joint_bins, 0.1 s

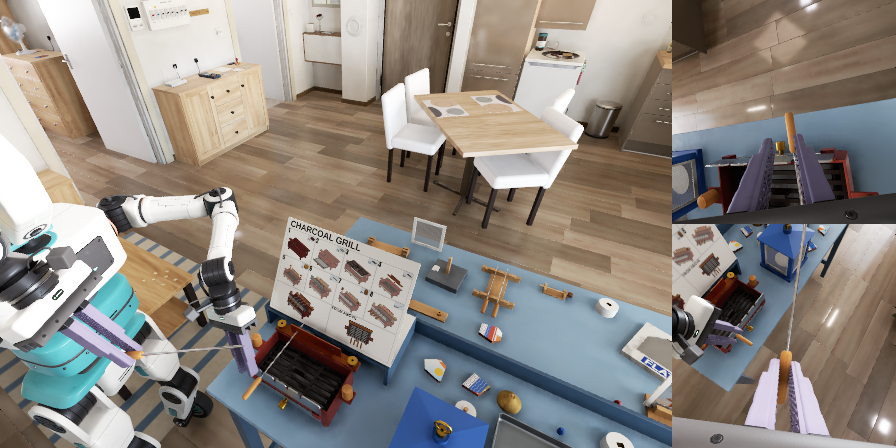R joints 125 41 -78 99 -79 103 53, 470 -174 461, 45 6 -89, 14 -99 0, 13. L joints 92 22 -89 87 -95 67 -42, 558 -15 187, 28 -34 -90, -89 26 -38, 26. Torso joints 391. Base. Camera 910 -403 984, -22 76 -61, 97 25 -3

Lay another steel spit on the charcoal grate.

128 128 128 128 128 128 128 0 128 128 128 128 128 128 128 51 128 128 128 128
